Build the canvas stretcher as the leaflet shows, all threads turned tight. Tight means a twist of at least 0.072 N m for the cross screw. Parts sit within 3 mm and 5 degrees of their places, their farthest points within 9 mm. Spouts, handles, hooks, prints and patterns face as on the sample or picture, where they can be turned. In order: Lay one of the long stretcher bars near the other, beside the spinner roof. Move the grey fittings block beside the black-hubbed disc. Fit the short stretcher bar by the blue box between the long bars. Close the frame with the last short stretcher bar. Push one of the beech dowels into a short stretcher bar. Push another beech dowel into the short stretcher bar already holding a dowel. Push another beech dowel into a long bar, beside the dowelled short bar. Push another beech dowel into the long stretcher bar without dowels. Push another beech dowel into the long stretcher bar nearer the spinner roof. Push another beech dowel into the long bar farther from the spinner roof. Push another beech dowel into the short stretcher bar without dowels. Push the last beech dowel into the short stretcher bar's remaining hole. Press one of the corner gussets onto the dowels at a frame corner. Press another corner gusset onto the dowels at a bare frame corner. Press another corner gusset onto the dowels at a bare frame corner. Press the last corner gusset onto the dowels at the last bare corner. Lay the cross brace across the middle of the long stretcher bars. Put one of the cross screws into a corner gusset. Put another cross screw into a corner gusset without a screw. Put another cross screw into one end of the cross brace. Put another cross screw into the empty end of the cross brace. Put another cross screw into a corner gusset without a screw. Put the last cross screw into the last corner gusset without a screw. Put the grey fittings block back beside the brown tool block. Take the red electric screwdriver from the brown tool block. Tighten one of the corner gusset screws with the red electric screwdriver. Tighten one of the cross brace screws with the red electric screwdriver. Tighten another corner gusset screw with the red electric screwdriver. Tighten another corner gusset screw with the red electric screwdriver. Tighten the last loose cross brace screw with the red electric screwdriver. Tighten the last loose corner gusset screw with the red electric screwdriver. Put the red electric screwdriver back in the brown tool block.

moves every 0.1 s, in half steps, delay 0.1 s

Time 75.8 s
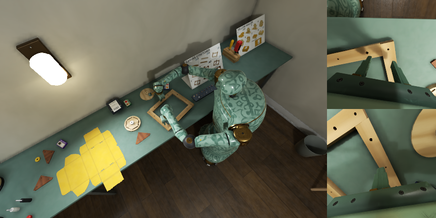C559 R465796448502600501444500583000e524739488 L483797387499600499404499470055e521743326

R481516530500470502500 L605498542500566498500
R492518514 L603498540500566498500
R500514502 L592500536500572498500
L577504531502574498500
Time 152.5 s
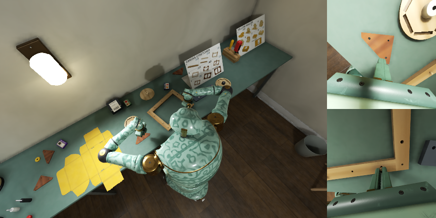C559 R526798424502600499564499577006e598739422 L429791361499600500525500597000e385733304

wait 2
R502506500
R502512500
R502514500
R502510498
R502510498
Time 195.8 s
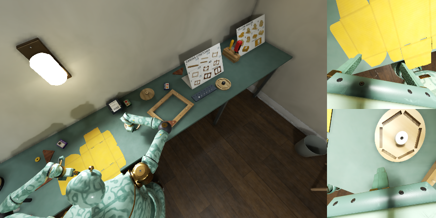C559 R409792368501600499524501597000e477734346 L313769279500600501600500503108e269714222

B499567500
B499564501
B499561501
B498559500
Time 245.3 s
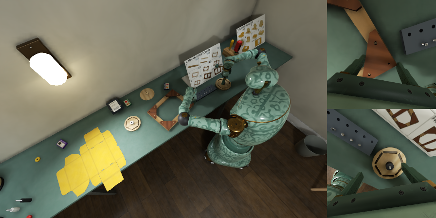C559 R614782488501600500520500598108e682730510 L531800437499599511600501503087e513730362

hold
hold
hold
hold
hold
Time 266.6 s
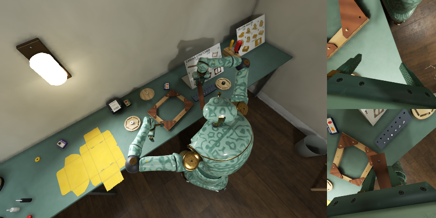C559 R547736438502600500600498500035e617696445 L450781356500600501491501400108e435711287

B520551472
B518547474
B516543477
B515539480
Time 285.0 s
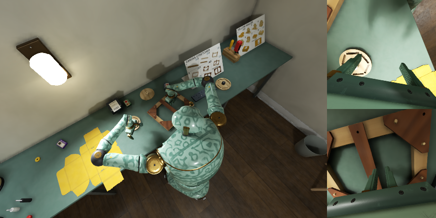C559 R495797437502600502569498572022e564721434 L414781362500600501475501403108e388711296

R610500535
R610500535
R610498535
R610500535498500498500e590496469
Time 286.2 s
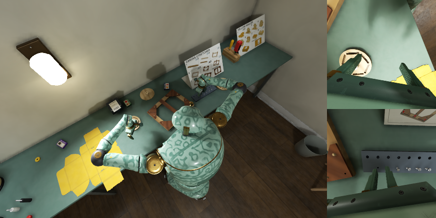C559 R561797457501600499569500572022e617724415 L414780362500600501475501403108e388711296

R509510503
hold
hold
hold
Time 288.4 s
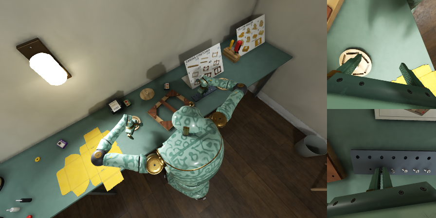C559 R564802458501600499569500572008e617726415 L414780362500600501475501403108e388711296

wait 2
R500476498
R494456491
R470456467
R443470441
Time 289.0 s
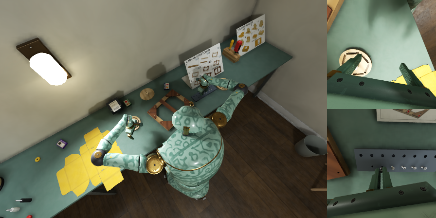C559 R563796457501600499569500572008e618725414 L414780362500600501475501403108e388711296

R426484426e479482518
R421492421
R421496421
R420498419
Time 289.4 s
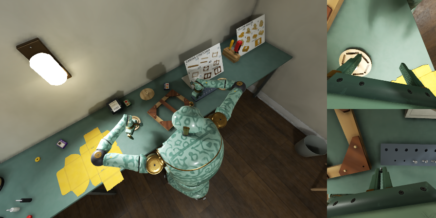C559 R547793442502600500569499572008e614722417 L414781362500600501475501403108e388711296

R420498419
R420498417
R420498417
R418500417e409490537
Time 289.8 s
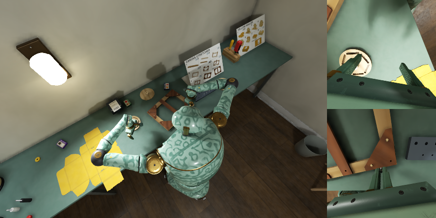C559 R531793426502600500569498572008e602720424 L414780362500600501475501403108e388711296

R418500417e402492534
R418498417e397496529
R420500417e388502520
R418500419
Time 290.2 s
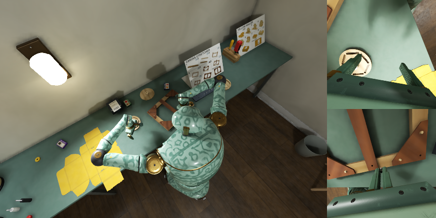C559 R514793410503600501569498572008e582719432 L414780362500600501475501403108e388711296

R418498419
R418498417
R418498417
R420500419
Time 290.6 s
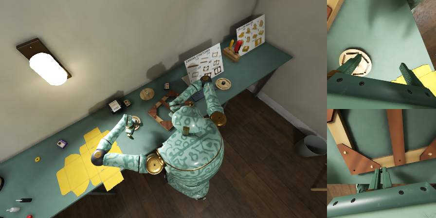C559 R498793393503600501569497572008e557720433 L414781362500600501475501403108e388711296

R428498428
R440500438
R460506460
R480514481
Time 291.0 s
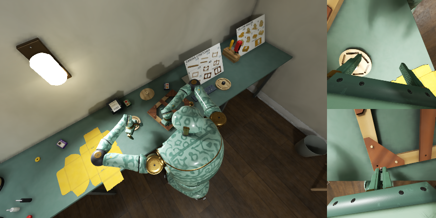C559 R484793380503600501569497572008e536722428 L414781362500600501475501403108e388711296

hold
R498504498
hold
hold
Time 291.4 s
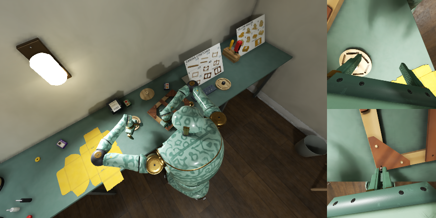C559 R482795378502600501569498572008e533724426 L414780362500600501475501403108e388711296

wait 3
R502502500
R502506500498500498500
R502510500
R502510502498500498500
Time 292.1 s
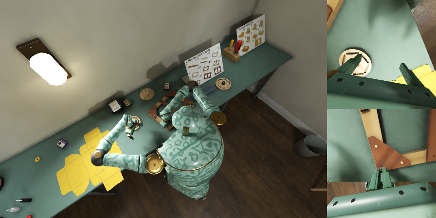C559 R482795378503600500569498572008e533724426 L414780362500600501475501403108e388711296

R502510500
R502512500500500498500
R502512500
R500510500
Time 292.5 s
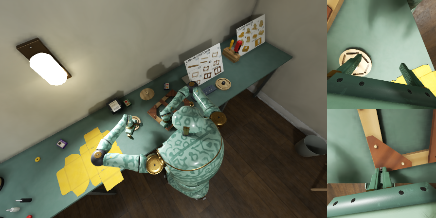C559 R483798379504600499569498572008e533726427 L414780362500600501475501403108e388711296

R500510500
R500510498
R500510498
R500510500
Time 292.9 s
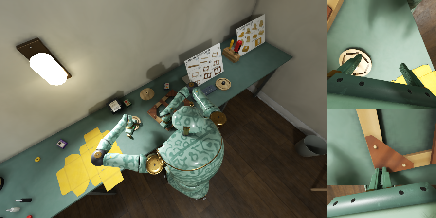C559 R482800379504600500569498572008e532727426 L414780362500600501475501403108e388711296

hold
R502502500
hold
hold
R502500498500500500514
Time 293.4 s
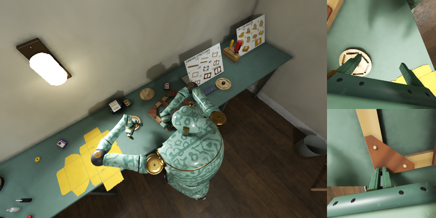C559 R482801379504600500569498572008e532728426 L414780362500600501475501403108e388711296

hold
hold
hold
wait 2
R505482505
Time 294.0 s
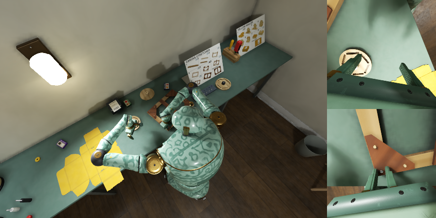C559 R483802378504600500569498572022e532728426 L414780362500600501475501403108e388711296

R515470514
R537474536
R561486558
R574496572
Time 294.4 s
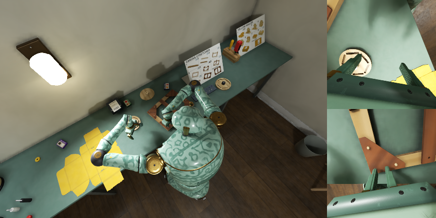C559 R488797384504600500569498572022e537725428 L414781362500600501475501403108e388711296

R579498575
R579498575
R579498575
R579500575e609484498
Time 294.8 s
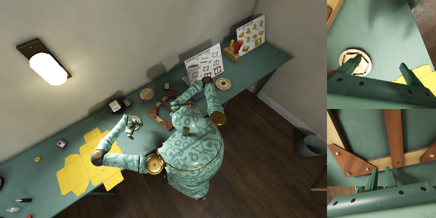C559 R504797399503600499569499572022e560723433 L414781362500600501475501403108e388711296

R579500577502500500500e610486490
R579498575e609490482
R579498575e601496476
R579500577e596498470
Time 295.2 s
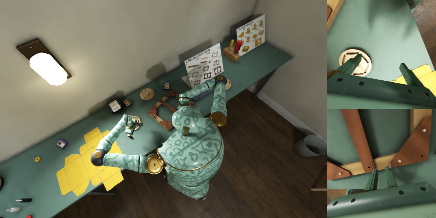C559 R520797414503600499569499572022e584720431 L414780362500600501475501403108e388711295

R579500577e587502466
R577498577502500500500
R579500575
R579500577
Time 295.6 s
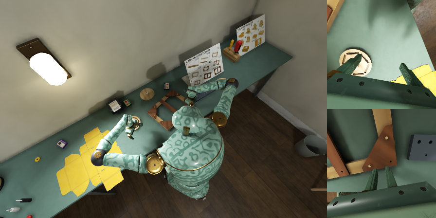C559 R537797429502600498569500572022e603721424 L414780362500600501475501403108e388710296

R577498577
R579498577
R579498577502500500500
R579498577
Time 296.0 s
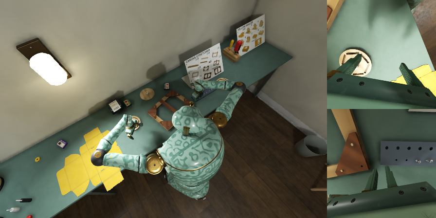C559 R553797445502600498569500572022e614723417 L414780362500600501475501403108e388710296

R576498574
R567500565
R554502553
R535506534
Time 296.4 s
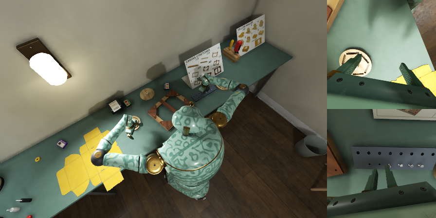C559 R568797459501600498569501572022e619725413 L414780362500600501475501403108e388710296

R517510517
R505508505502500500500
R500504502
R500500500
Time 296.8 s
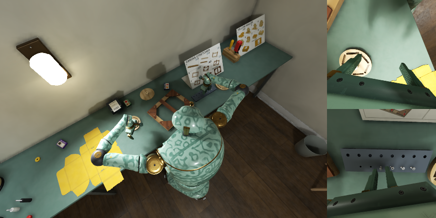C559 R571799462501600499569500572022e619725413 L414780362500600501475501403108e388710296

hold
hold
R500506498
R498514498
R498516498
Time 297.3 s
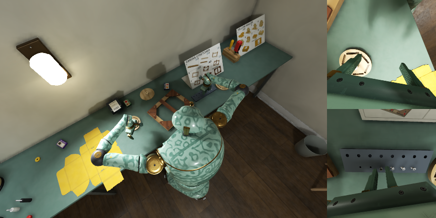C559 R571800462501600499569500572022e619725413 L414780362500600501475501403108e388710296

R500512500
R502506500
hold
hold
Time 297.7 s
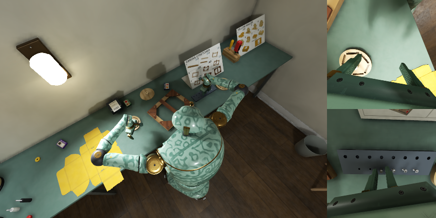C559 R571802463501600499569500572022e619726413 L414780362500600501475501403108e388710296

R500500498500500500478
hold
hold
R500498500
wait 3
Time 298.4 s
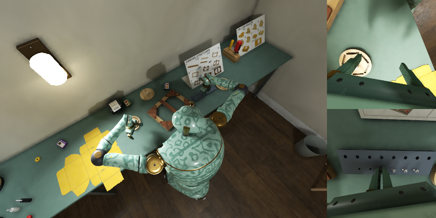C559 R571802462501600499569500572008e619726413 L414780362500600501475501403108e388710296

R498476498
R489456498
R456456492e484480515
R416470487
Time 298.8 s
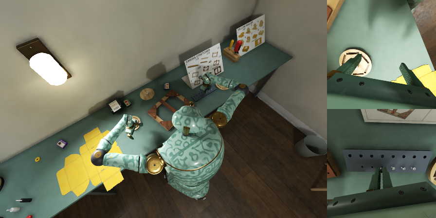C559 R569796462501600499569500572008e619725413 L414780362500600501475501403108e388710296

R394482485
R387492482
R387498480
R387498480
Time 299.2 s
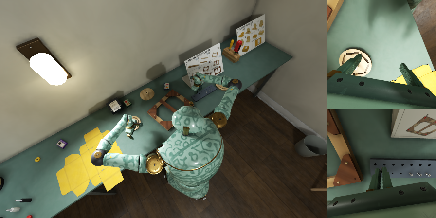C559 R547793459502600499569499572008e608721421 L414780362500600501475501403108e388711296

R385498482
R385498482e408490533
R387498482e405492527
R387496482e402498522
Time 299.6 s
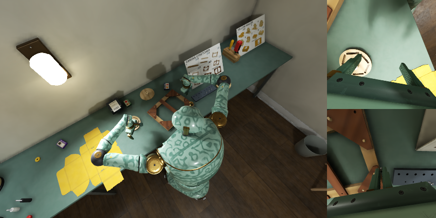C559 R524793456503600499569499572008e590719430 L414780362500600501475501403108e388711296

R387498482e403504516
R387498482e400502508
R387498482
R387496482
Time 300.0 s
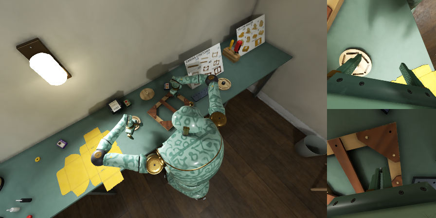C559 R497793453503600500569498572008e563719433 L414780362500600501475501403108e388711296

R387498482
R389498483
R402498485
R418500486
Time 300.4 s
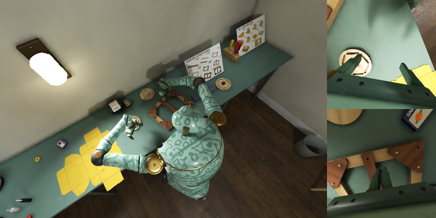C559 R476793450503600500569498572008e545720431 L414781362500600501475501403108e388711296

R448506491
R475512496
R494508501
hold
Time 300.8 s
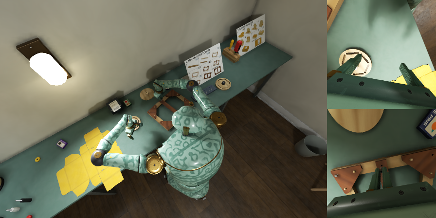C559 R466794448502600500569498572008e533723427 L414781362500600501475501403108e388711296

hold
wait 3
R502502502
R500506502502500500500
R500510502
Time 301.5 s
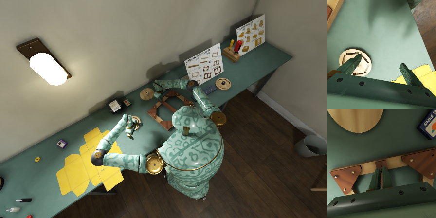C559 R467795449502600501569498572008e533723427 L414780362500600501475501403108e388711296

R500510500504500499500
R502510500
R502510498
R500510500
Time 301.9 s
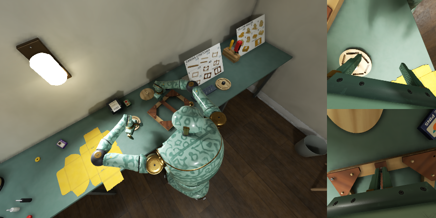C559 R467797449503600502569496572008e533725426 L414780362500600501475501403108e388711296

R500510500
R500510500
R502510498
R502510498
